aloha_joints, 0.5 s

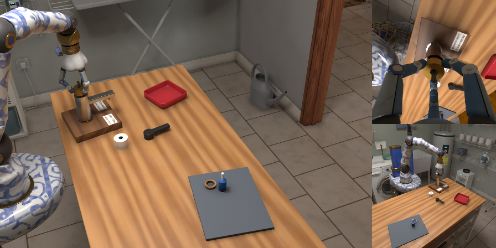R joints -3 14 45 105 -11 66 56, 363 266 1005, 0 -1 -100, 100 -9 0, 36, tips 0 -26 146, 22 13 146, -23 13 146. Torso joints 474. Base. Camera 238 -1134 1847, 28 75 -60, 93 -38 -3
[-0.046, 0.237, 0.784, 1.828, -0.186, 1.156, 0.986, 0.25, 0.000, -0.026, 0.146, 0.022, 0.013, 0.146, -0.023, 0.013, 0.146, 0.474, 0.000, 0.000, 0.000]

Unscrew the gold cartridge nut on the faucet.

[0.117, 0.291, 0.998, 1.826, -0.269, 1.176, -0.075, 0.15, 0.000, -0.009, 0.140, 0.004, 0.000, 0.136, -0.002, 0.001, 0.136, 0.473, 0.000, 0.000, 0.000]
